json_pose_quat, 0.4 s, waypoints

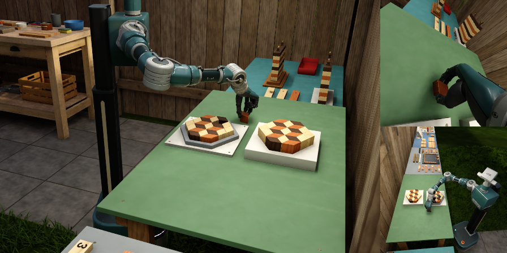R 541 -245 36, 0 0 -100, 69 73 0, 32, tips 15 22 124, 24 69 126, 6 70 126, -10 40 66, -21 39 60. Base. Camera 298 -1746 650, 1 91 -41, 100 0 1
{"arm": {"position": [0.541, -0.245, 0.036], "rotation": [0.001, -0.369, -0.929, -0.002], "gripper": 0.032, "thumb": [0.015, 0.022, 0.124], "index": [0.024, 0.069, 0.126], "middle": [0.006, 0.070, 0.126], "ring": [-0.010, 0.040, 0.066], "little": [-0.021, 0.039, 0.060]}, "base": [0.000, 0.000, 0.000]}

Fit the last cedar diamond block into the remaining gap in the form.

{"arm": {"position": [0.541, -0.245, 0.048], "gripper": 0.015, "thumb": [0.016, 0.033, 0.122], "index": [0.023, 0.061, 0.124], "middle": [0.006, 0.065, 0.124], "ring": [-0.010, 0.040, 0.063], "little": [-0.021, 0.039, 0.056]}}
